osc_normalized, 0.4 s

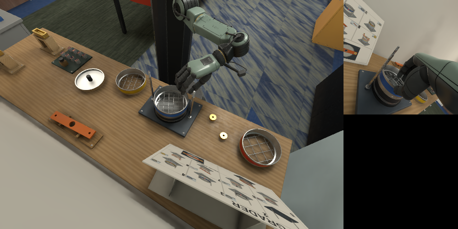R 470 -86 123, 8 -47 -88, 16 -86 48, 27, tips 19 31 148, 27 78 150, 5 77 149, -16 81 145. Base. Camera 868 -249 656, -48 12 -87, 23 97 0

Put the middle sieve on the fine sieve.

[-0.355, -0.306, 0.141, 0.047, -0.008, -0.312, 0.47, 0.001, 0.014, 0.000, 0.000, 0.000, 0.000, 0.000, 0.000, 0.000, 0.000, -0.010, 0.000, 0.000, 0.000, 0.000]
